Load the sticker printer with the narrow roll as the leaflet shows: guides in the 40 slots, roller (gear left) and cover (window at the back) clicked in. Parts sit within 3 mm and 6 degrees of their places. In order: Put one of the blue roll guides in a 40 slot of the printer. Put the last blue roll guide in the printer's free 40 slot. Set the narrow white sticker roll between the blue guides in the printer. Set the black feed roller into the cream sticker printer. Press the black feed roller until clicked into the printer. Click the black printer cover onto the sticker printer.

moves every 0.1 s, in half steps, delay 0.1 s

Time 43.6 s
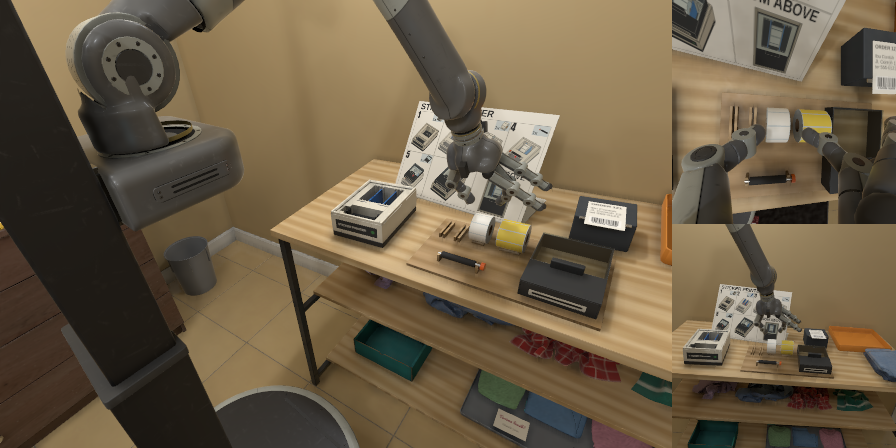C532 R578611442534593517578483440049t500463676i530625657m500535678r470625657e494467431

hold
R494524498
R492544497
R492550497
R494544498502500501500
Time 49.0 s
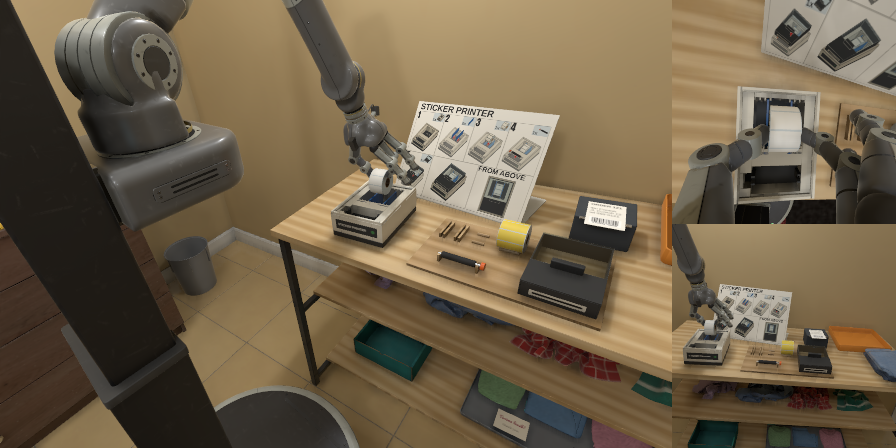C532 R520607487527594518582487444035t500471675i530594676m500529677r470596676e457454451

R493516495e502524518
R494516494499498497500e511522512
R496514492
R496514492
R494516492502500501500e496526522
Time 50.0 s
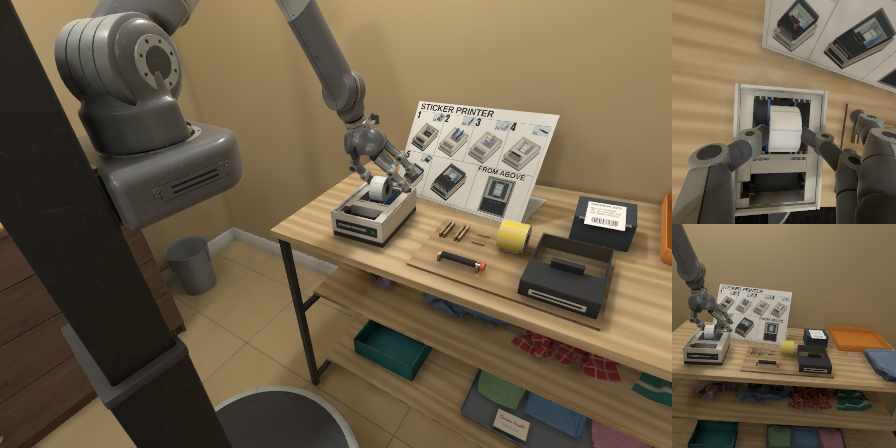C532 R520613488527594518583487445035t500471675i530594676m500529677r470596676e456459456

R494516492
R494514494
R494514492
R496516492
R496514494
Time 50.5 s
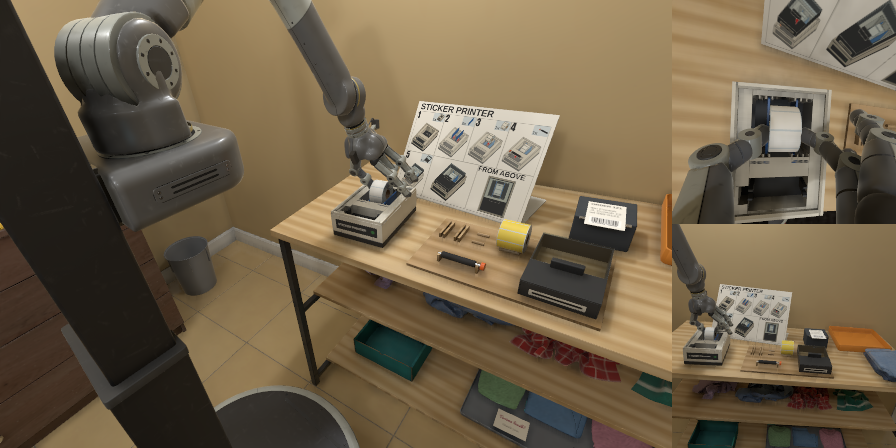C532 R520616487527594518582487445035t500471675i530594676m500529677r470596676e454463458

R496512494
R494514494
R496514494
R496514494
R496514494
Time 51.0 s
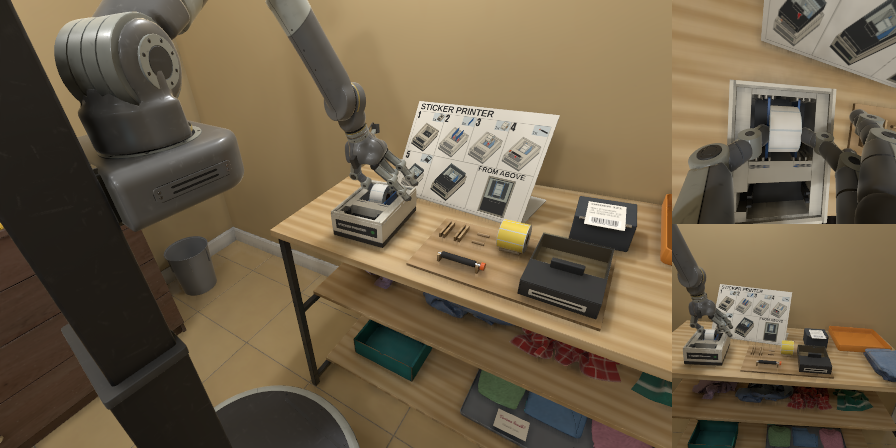C532 R520619488527594518583487445035t500471675i530594676m500529677r470596676e453466461

R496514494501500498500
R496512494
R495510496
R498506495
hold
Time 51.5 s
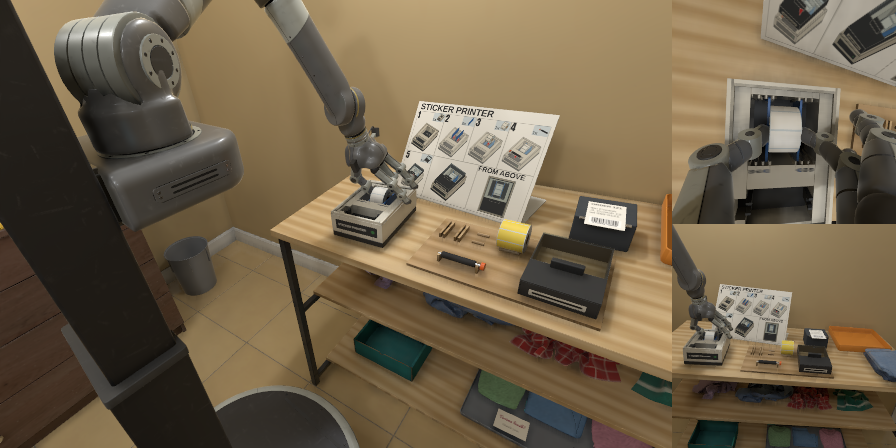C532 R520622488528594519582486445035t500471675i530594676m500529677r470596676e451470464

R496502494
hold
hold
hold
hold
hold
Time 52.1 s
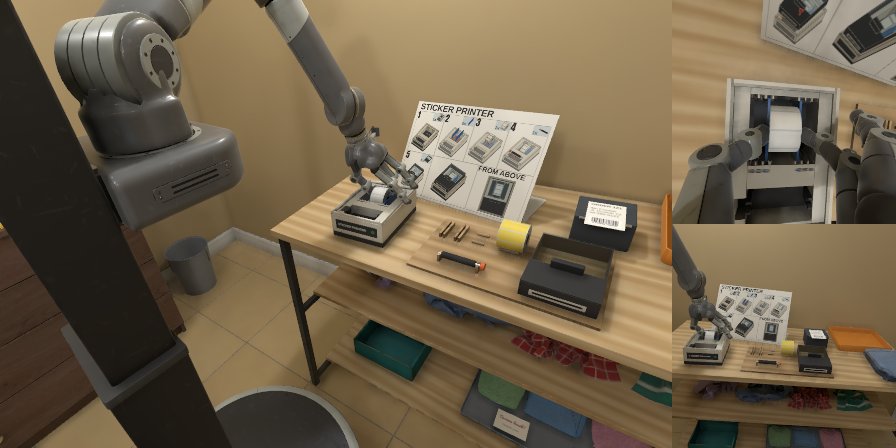C532 R520622488528594519582486445035t500471675i530594676m500529677r470596676e451470464

R496502494t500517494m500473491
R496500494t500501500m500499500
R496496494t500498500m500501500
R496490494t500497500m500502500
R494478492t500497500m500502500
R494466492t500493500i500509496m500506500r500508496
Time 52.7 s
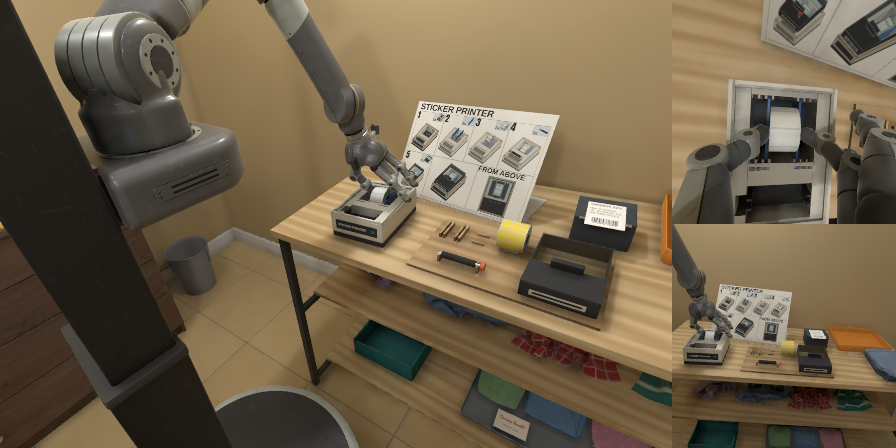C532 R520619488528594519582486445041t500468676i530594676m500532678r470596676e451468463

R496462492t500493500i500519490r500517490e530466468
R496464494i500520489m500504500e516476478
R496480492i500517489r500516489e510492491
Ri500512490r500514489e510508501
Ri500509492r500511491
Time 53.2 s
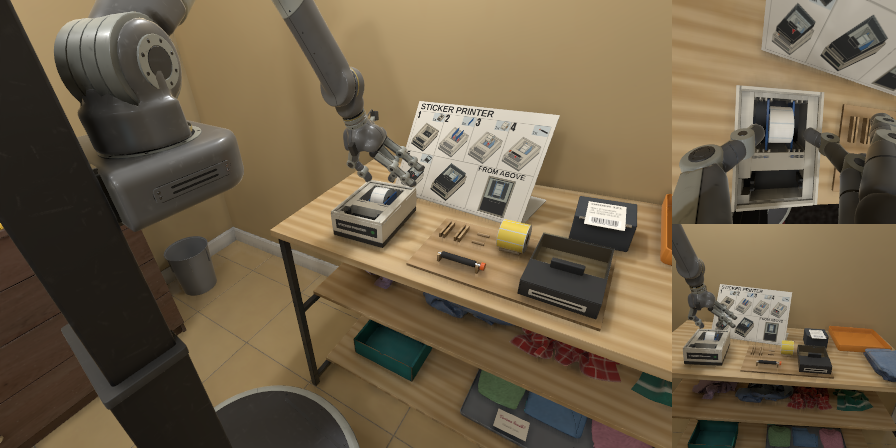C532 R520610487528594518582486445053t500461676i530616664m500537678r470615665e452458456

Rr500507494
Rt500499501i500504497
Rt500492503i500497502m500508502r500497502
Rt500474506i500486511m500524505r500486511
Rt500458503i500474517m500542502r500475517
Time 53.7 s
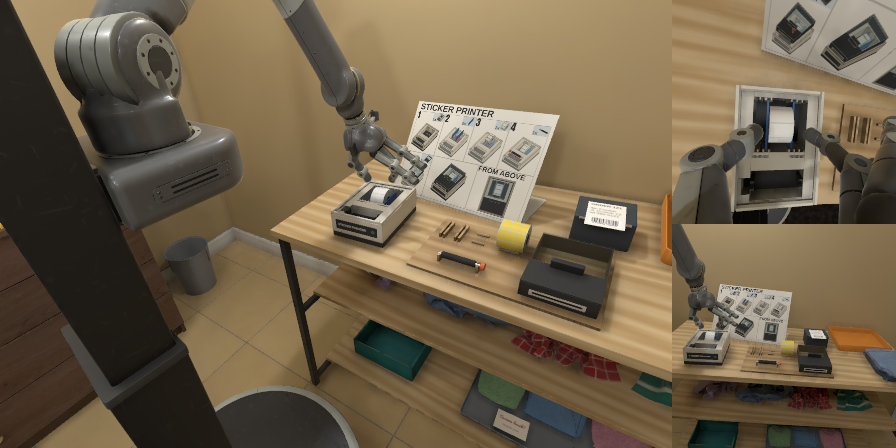C532 R520610488528594518582486445061t500457677i530622659m500541679r470622659e453458456

Rt500455498i500472517m500543499r500472517
Ri500479511m500527496r500479511
Rt500482495m500516496
Rt500491497
Rr500498501
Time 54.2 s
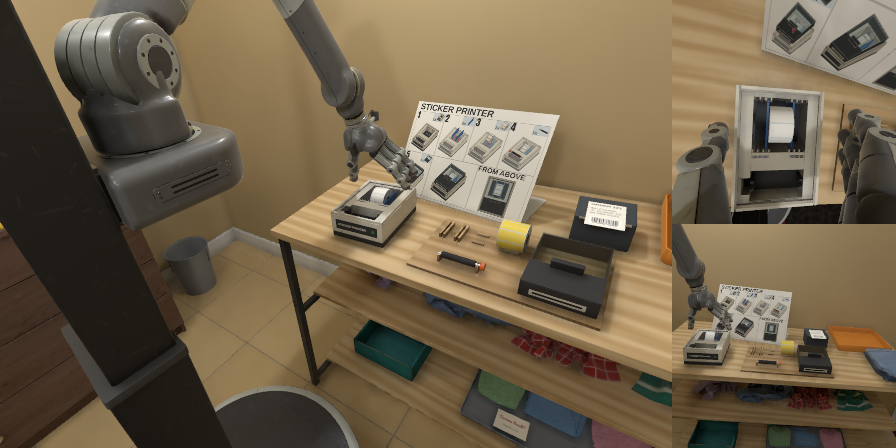C532 R520610488528594518582486445152t500410677i530592678m500588679r470592677e453458456

R496504492502502501500t500502499i500495501m500496500r500494501
R500500487503514503500t500512500i500487501m500488500r500487501
R505498479506526506500m500488500r500488500
R515496463511536510500t500509499i500490499m500490499r500490499
R524498445512544513500t500507499i500490499m500489499r500490499
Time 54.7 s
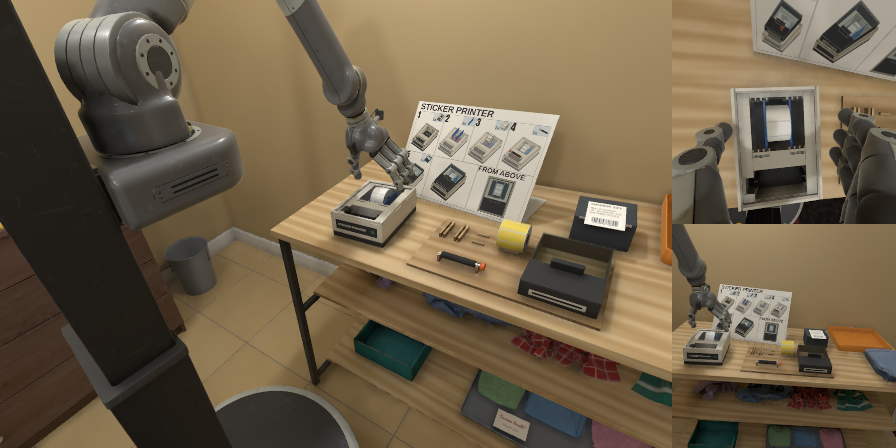C532 R521610485527595518574491434137t500418677i530579679m500578678r470578679e454457455

R534498429512546513500t500506499i500490499m500489499r500489499
R540500417511542510500t500506499i500489500m500488500r500488500
R543502414509538510500t500507499i500488500m500487500r500487500
R543502415509538510500t500508500i500487501m500487501r500487501
R541502421511540510500t500509500i500488500m500487500r500487500
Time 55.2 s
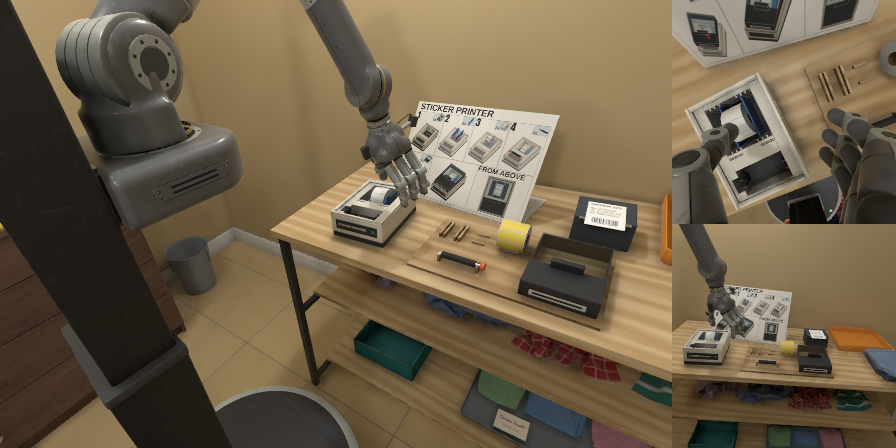C532 R532609465524596517542506409110t500427676i530563678m500561678r470561678e463456449

R537502426513544511500t500510500i500488500m500488500r500488500
R534504427512546513500t500510500i500489500m500488500r500488500
R534502427511546512500t500511500i500488500m500488500r500488500
R537502424511544512500t500511500i500488500m500488500r500488500
R541504421511542512500t500511500i500488500m500488500r500488500
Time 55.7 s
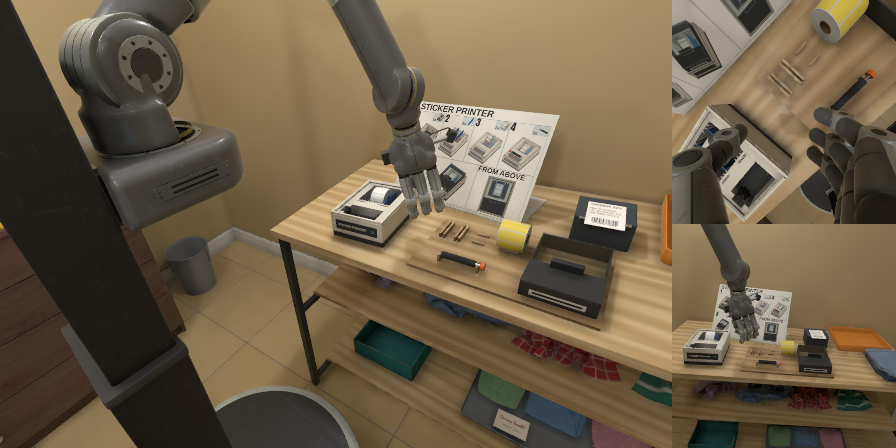C532 R542609448521596518503518402083t500439676i530547678m500545678r470545678e475456441

R541508421511542512500t500511500i500488500m500488500r500488500
R540512423511544510500t500512500i500488500m500488500r500488500
R535516432511546510500t500512500i500489500m500495500r500495500
R527520442511544512500t500512500i500494500m500495500r500495500
R521528452509538510500t500512500i500496500r500497500
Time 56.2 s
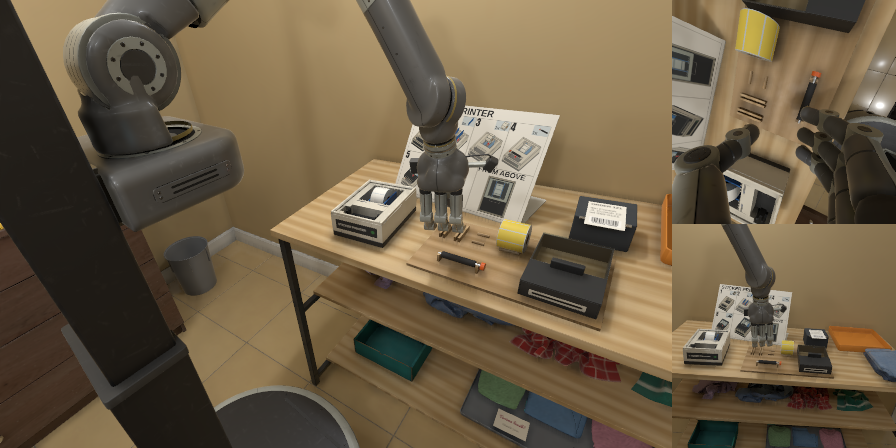C532 R553611426518596521456526414049t500456676i530528678m500528678r470529678e488461433

R518536462508530507500t500512500
R510538478505516504500t500505500m500499500r500499500
R503534491t500508498i500495499m500495499r500495499
R499522497t500503500i500499500m500499500r500499500
Rt500507498i500496499m500497499r500497499
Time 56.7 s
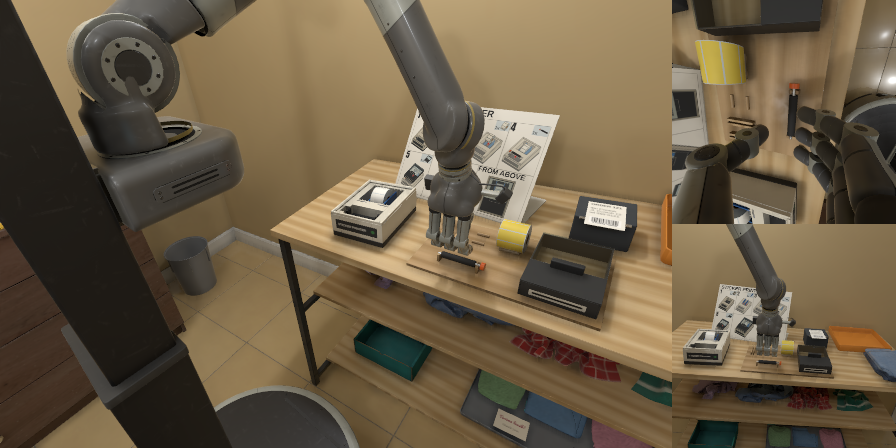C532 R557620419517596522440528425033t500468675i530524678m500524678r470525678e497470430

Rt500517495i500492498m500492498r500492498
Rt500502500i500500499m500501500r500499500
Ri500504501m500503501r500503501
Rt500494503
R496504499
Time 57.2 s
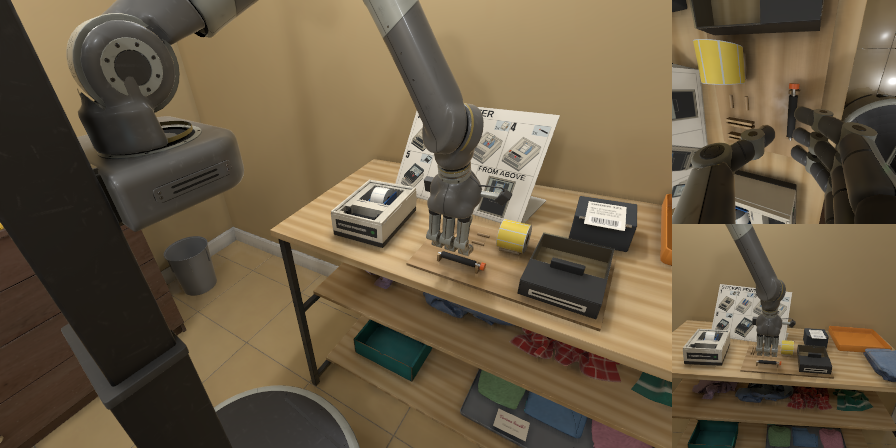C532 R557621419517596522440528425026t500475675i530523677m500523678r470523678e497471430

R496524499e507532517
R499544497m500501500
R501550498
R499548497
R497542497
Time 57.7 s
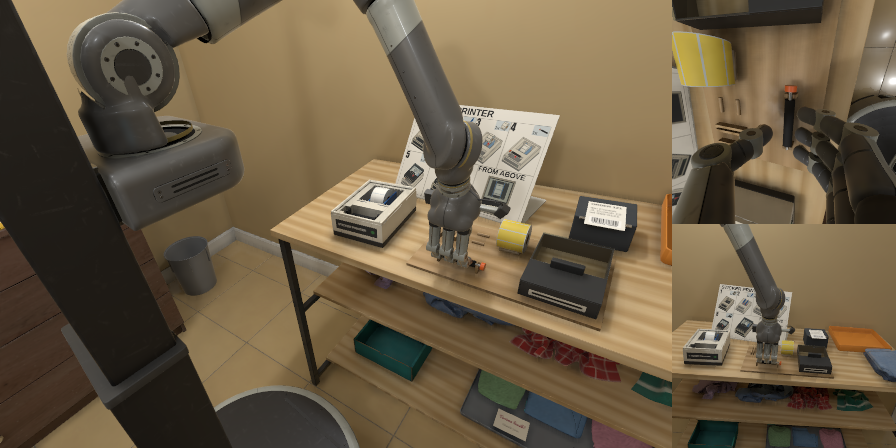C532 R557629419517596522440528425030t500472676i530525678m500525678r470525678e500477431

R496534499
R498520499
hold
hold
hold
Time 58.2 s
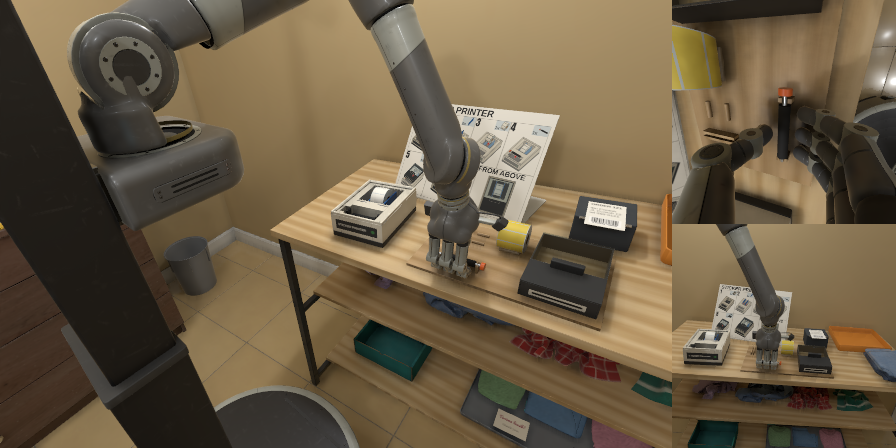C532 R557635419517596522440528425030t500472676i530526678m500525678r470525678e502483431

Rt500504500i500495500m500496500r500496500
Rt500505500m500495500r500495500
Rt500505500i500494500r500495500
Rt500505500i500494500m500495500r500495500
Rt500505500i500494500m500495500r500495500
Rt500505500i500494500m500495500r500495500
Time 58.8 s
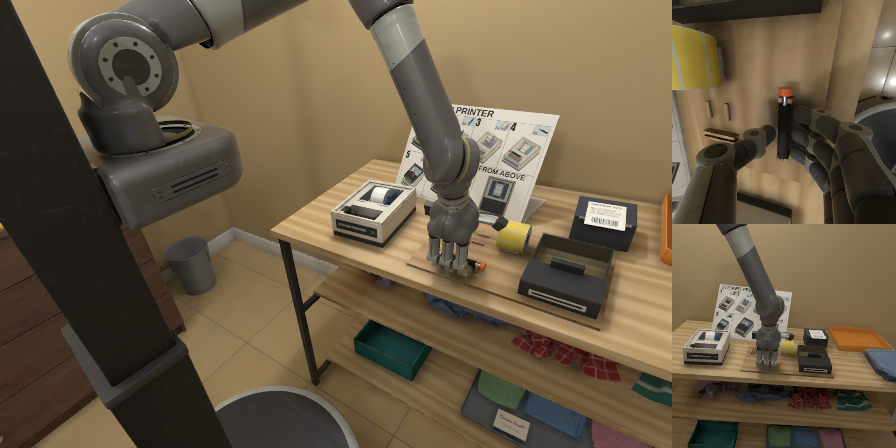C532 R557635419517596522440528425020t500477676i530520678m500520678r470520678e502483431

Rt500505500i500494500m500495500r500495500
Rt500499500i500499500m500495500r500495500
Rt500501500i500498499m500499500r500499500
Rt500513495i500492497m500495498r500494498
Rt500526488i500486494m500489495r500488495
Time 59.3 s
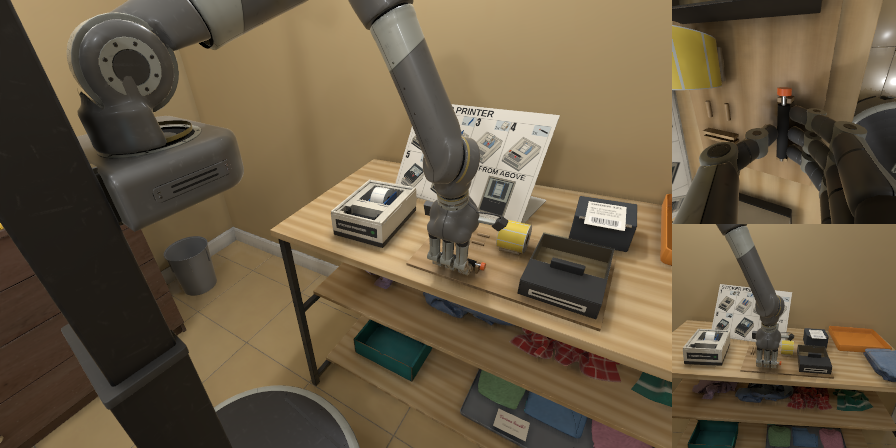C532 R557635419517596522440528425013t500479676i530515679m500515679r470515679e502483431

Rt500534481i500481492m500483492r500483492
R496498499r500482492
R497480497t500532483i500481492m500483493
R496456499t500531483r500482492
R493428502
